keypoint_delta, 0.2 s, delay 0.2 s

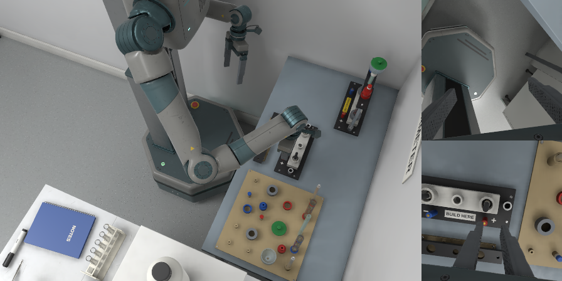R 199 1444 661, 1 100 0, -41 0 -91, 30. L 6 1472 1060, -13 92 -36, 38 -29 -88, 128. Base. Camera 2309, -5 89 45, 100 6 0

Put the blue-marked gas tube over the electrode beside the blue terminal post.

R491432412504499512494499490 L500500500 B500500500
